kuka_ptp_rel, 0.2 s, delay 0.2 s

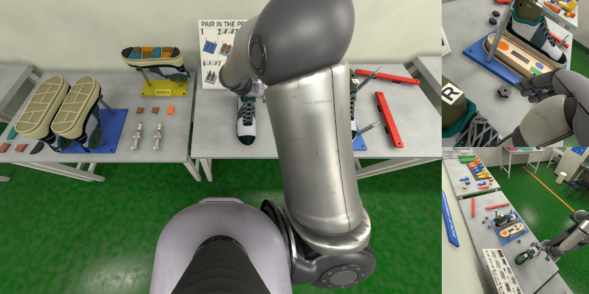R joints 139 -16 10 97 -53 -48 157, 545 -127 979, 37 0 -93, -2 -100 0, 81, tips 13 -10 103, 18 89 104, 3 90 105, -11 90 102. Torso joints 792. Base. Head 0 66. Camera 110 -1 1441, 41 0 -91, 0 -100 0

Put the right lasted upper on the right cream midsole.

PTP_REL {A1 -5.34, A2 -0.96, A3 -2.15, A4 -3.46, A5 -0.84, A6 1.53, A7 1.36}
